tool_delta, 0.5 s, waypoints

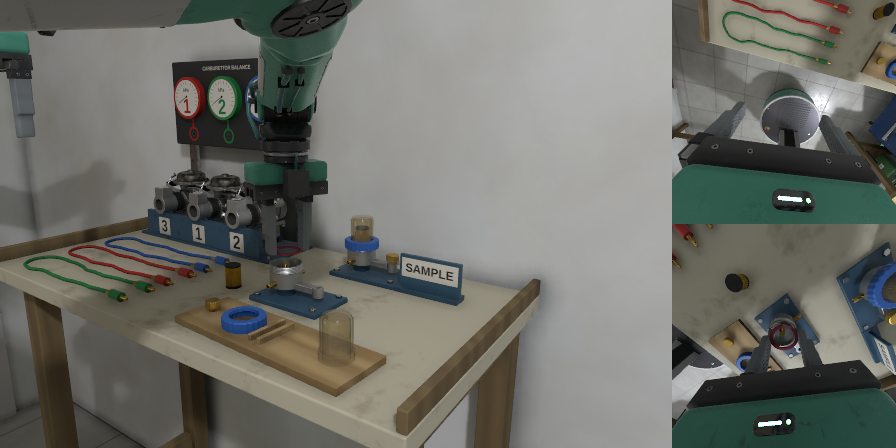R -71 212 742, 0 100 -1, 88 0 47, 40. L -456 43 723, 0 100 -1, 85 -1 -53, 110. Camera 296, 0 24 97, 100 0 0

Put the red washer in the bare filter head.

R498497513500500500495 L500500500
